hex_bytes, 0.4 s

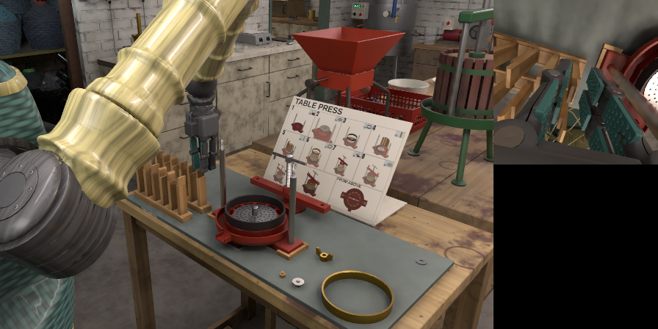R -122 498 1186, 0 100 0, 71 0 -71, 22. Base. Camera 652, 0 39 92, 100 0 0

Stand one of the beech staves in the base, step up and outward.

7FF7FA87F800800800CE9800800800
